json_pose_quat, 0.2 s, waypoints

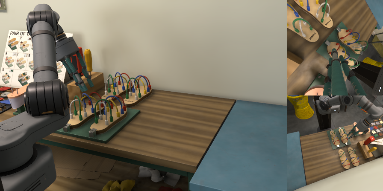R 593 122 109, 0 -47 -88, -7 -88 47, 31. Base. Camera -461 -670 598, 82 42 -39, 43 -90 -6
{"arm": {"position": [0.593, 0.122, 0.109], "rotation": [0.240, 0.970, -0.032, 0.009], "gripper": 0.031}, "base": [0.000, 0.000, 0.000]}

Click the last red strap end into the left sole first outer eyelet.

{"arm": {"position": [0.584, 0.100, 0.149], "rotation": [0.209, 0.978, -0.031, 0.005], "gripper": 0.041}}
